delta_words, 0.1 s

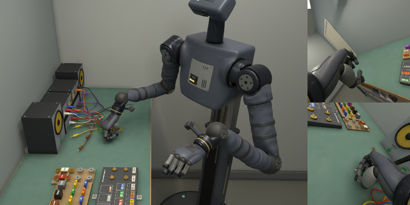R -195 918 1254, 11 99 -11, -73 1 -69, 0, tips 18 41 102, 20 53 103, 6 43 72, -10 40 64, -21 39 58. L 67 665 710, -44 82 -37, 62 58 53, 9, tips 18 -30 106, 18 -65 108, 7 -43 74, -10 -40 66, -21 -39 59. Base. Camera 929, 1 48 88, 100 -2 0

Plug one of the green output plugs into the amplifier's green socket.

R right 2 down 17 near 3 tipaway 2 tipleft 2 open 3t499493503i498508505m500500503r500500503l500500502 L left 1t500500500i500500500m500500500r500500499l500500500
